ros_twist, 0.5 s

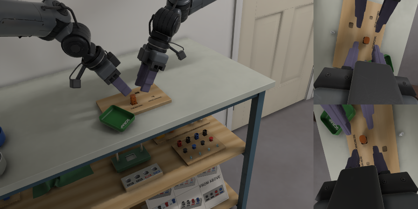R 297 -38 65, 24 43 -87, 87 -50 0, 34. L 326 22 80, -19 -45 -87, -90 44 -3, 34. Base. Camera -183 527 478, 51 -66 -55, -83 -56 -9

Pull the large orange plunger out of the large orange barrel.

right_twist: {linear: {x: 0.002, y: 0.005, z: -0.004}, angular: {x: 0.01, y: 0.00, z: 0.01}}
right_gripper: {position: 0.034}
left_twist: {linear: {x: 0.003, y: 0.002, z: -0.003}, angular: {x: 0.00, y: 0.04, z: -0.06}}
left_gripper: {position: 0.034}
cmd_vel: {linear: {x: 0.000, y: 0.000}, angular: {z: 0.000}}
